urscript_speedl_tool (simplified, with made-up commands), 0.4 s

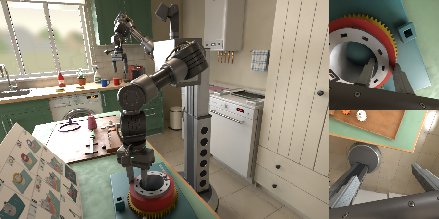R -318 137 1356, 0 100 0, -79 0 61, 110. L -105 415 521, -1 100 0, -94 -1 35, 37. Base. Camera 482, -1 31 95, 100 4 0

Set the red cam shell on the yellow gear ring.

right: speedl(in_tool([0.000, 0.000, 0.000, 0.00, 0.00, 0.00]), a=5)
right: rq_move(0)
left: speedl(in_tool([-0.002, 0.010, 0.000, 0.00, 0.01, 0.00]), a=5)
left: rq_move(156)
set_base([0.000, 0.000, 0.000])
